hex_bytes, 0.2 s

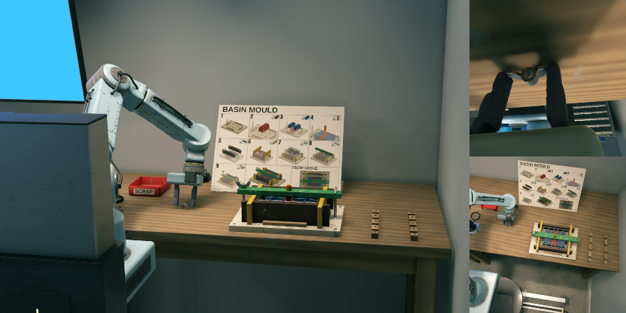R -145 614 1943, -10 94 -32, 98 4 -19, 40. Base. Camera 631, 0 24 97, 100 2 0

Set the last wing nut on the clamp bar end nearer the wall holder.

7DC7F9797800800800933800800800
